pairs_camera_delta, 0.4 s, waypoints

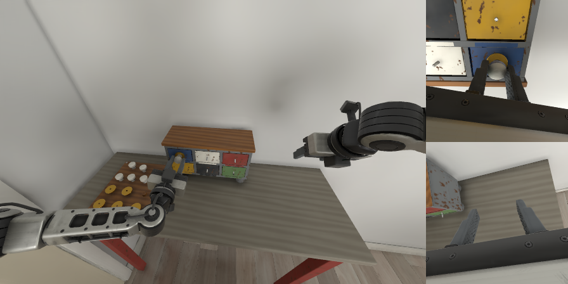R 282 40 420, 7 30 95, 99 7 -9, 62. L -128 68 528, 12 -61 78, -97 -24 -4, 28. Base. Camera 527, 0 -79 -62

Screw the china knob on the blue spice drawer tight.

R: position x=+0 y=+0 z=+0 | L: position x=+0 y=+0 z=+0 rotation rx=+6.6 ry=-34.1 rz=+43.5 grip=-5 | base forward=+0 left=+0 turn_left=+0.0
